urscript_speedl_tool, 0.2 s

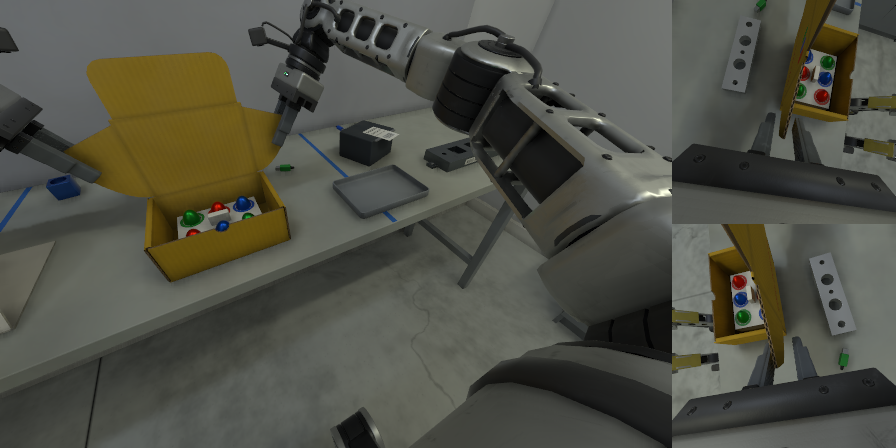R -119 192 475, -47 84 -27, -49 0 87, 25. L -374 184 331, 47 84 26, 49 0 -87, 25. Base. Head -28 42. Camera 337, 0 67 74, 100 0 0

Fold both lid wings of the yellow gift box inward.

speedl(in_tool([0.000, 0.000, 0.000, 0.00, 0.00, 0.00]), a=5) # right
rq_move(255) # right
speedl(in_tool([-0.002, 0.000, 0.002, 0.00, 0.00, 0.00]), a=5) # left
rq_move(255) # left
set_base([0.000, 0.000, 0.00])
set_head([0.00, 0.00])
